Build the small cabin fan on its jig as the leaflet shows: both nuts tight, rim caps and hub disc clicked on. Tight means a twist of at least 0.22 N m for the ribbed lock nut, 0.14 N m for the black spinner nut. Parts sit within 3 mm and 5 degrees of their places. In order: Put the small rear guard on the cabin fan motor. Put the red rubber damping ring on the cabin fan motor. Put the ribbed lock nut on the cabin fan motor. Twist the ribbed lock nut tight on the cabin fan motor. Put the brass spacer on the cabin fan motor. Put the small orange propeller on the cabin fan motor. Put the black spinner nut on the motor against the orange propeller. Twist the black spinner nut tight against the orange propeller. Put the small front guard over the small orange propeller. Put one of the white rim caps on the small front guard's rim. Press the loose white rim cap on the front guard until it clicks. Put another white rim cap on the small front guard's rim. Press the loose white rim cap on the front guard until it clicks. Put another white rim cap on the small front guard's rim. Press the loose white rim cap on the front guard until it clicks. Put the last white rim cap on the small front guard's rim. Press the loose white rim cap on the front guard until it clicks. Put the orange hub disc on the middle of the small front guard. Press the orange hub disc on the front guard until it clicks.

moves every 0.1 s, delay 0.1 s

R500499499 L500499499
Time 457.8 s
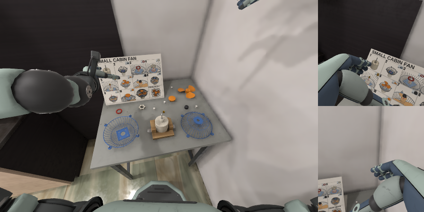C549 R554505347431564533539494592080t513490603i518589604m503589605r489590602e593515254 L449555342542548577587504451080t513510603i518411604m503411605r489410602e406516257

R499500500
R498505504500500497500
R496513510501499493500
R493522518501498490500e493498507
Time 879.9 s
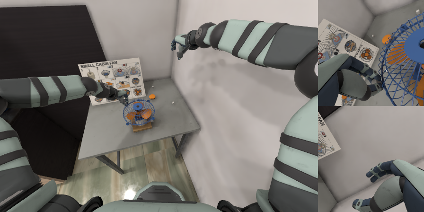C549 R522554388491588546459455579048t513508605i520569605m505569605r491534555e559515278 L449616361509600498477500403004t513471604i520457605m506452605r492464547e406536285

Lt500501500i500499500m499500500
L501501498i500499500m500499500
Li500498500m500499500
Lt500501500i500498500m500498500
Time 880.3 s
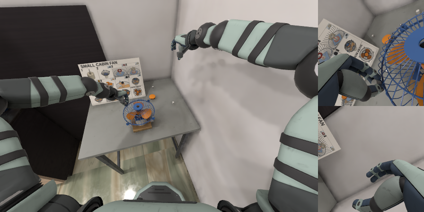C549 R522554387491588546459455579048t513508605i520569605m505569605r491534555e559515278 L449616361508600498477500403007t513473604i520455605m505451605r492464547e406536285

Lt500503500i500495500m501496500
Lt500504500m501496500
Li500496500
Lt500501500i500499500m500499500
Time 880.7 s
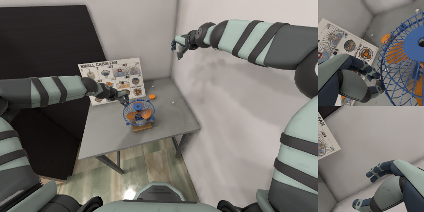C549 R522554387491588546459455579048t513508605i520569605m505569605r491534555e559515278 L449617360508600498477500403015t513476604i520451605m506447605r492464547e406536285

L501497499
L501492499i500501500
L500489499t500498500i500502500m499503500r500502509
L500488499t500496500i500504500m499505500
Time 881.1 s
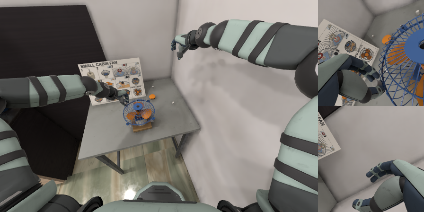C549 R522554387491588546459455579048t513508605i520569605m505569605r491534555e559515278 L449615360509600498477500403015t513476604i520451605m506447605r492464547e406536284

L500490499i500504500
Lt500496500i500505500m500505500
L500499498t499496500i500505500m500505500
L500501498m500505500
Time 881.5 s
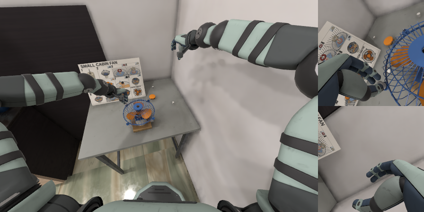C549 R522554387491588546459455579048t513508605i520569605m505569605r491534555e559515278 L449612360509600498477500403005t513472604i520455605m505452605r492466556e406534283

Lt500496501m500505500
Lt500496501
Lt500495500
Lt500497499
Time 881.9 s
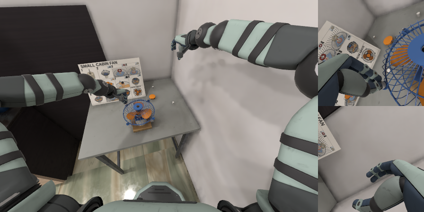C549 R522554387491588546459455579048t513508605i520569605m505569605r491534555e559515278 L449613360508600498477500403000t513468605i520458605m505458605r492466556e406534283

Lt501493497i499503499m500503498r500500499
L500500499t501487495i498506498m500506497r500500497
L500503499t502483493i497508496m499508495
L501506499
L501507498r500500498
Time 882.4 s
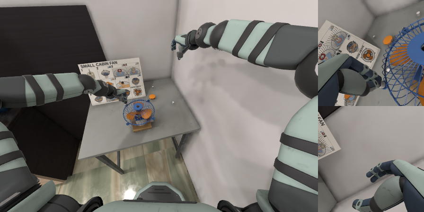C549 R522554387491588546459455579048t513508605i520569605m505569605r491534555e559515278 L448613360509600498477500403000t512464604i519459605m505460604r492466553e406535283

L500508498m500506497r500500498
L500508499r500500498
L500508500r500500498
L500509499r500500498
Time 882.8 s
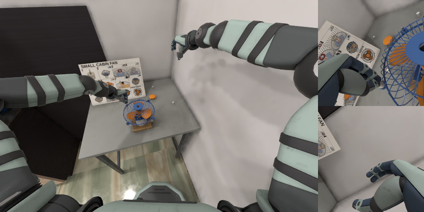C549 R522554388491588546459454579048t513508605i520569605m505569605r491534555e559516279 L449614361509600499477501403000t512463603i519459605m504461604r492466551e405535285

Lr500500498
L499510499r500499498
hold
Lr500499498
hold
Lr500499499
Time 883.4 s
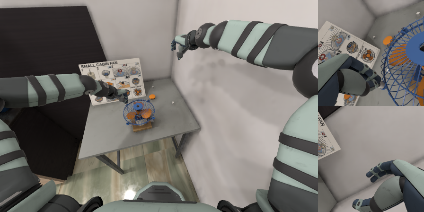C549 R522554388491588546459454579048t513508605i520569605m505569605r491534555e559516280 L449614361509600499477501403000t512463603i519459605m504461604r492465547e406536285

hold
L500501500500500500500
L500501500499500500500
L500499499t502487494i499507497
L500492498t502493497i500502499m501501499r500501503
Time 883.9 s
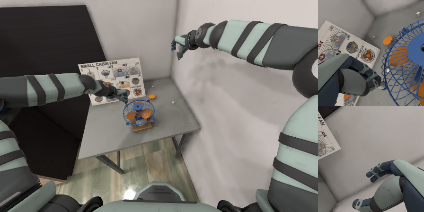C549 R522554388491588546459455579048t513508605i520569605m505569605r491534555e559515279 L449613360509600498477500403000t512463603i519459605m504461604r492464547e406535284

L500484498t501503500i501495500m501494500r500502506
L501477499t500507501i500493500m501491501r500501506
L501479498t500507501i500494500r500501505
L501488499r500501504
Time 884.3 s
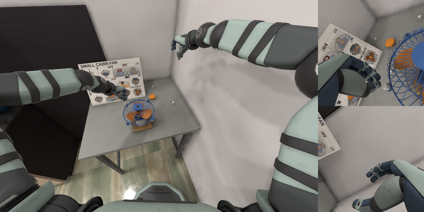C549 R522554387491588546459455579048t513508605i520569605m505569605r491534555e559515278 L449607360509600498477500403000t513466603i520454605m505454604r492465552e406533282

hold
hold
hold
L493493491507496501500
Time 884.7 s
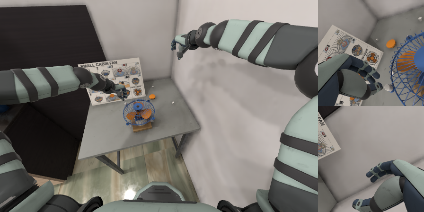C549 R522554387491588546459455579048t513508605i520569605m505569605r491534555e559515278 L449605360509600498477500403006t513470604i520451605m505451605r492467556e406531281

L484485482515491503500
L478480476520488504500
L477479474521488504500
L479481477520489504500
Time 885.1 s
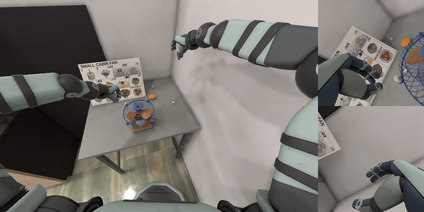C549 R522554387491588546459454579048t513508605i520569605m505569605r491534555e559515278 L442600354503598520489521403006t513470604i520451605m505451605r492467556e399530272

L483484481517491504500
L491491489510494502500
Le497502499
L501499499
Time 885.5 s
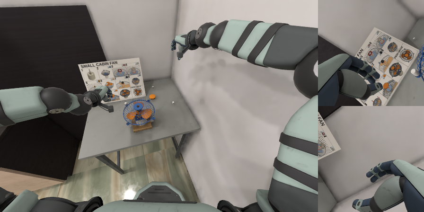C549 R522554388491588546459455579048t513508605i520569605m505569605r491534555e559515279 L435594349497592540499540408006t513470604i520451605m505451605r492467556e393530262

hold
L501500499
R501503498e499507502 L501504499e501505502
R501512498e499515502 L501511499e501513502
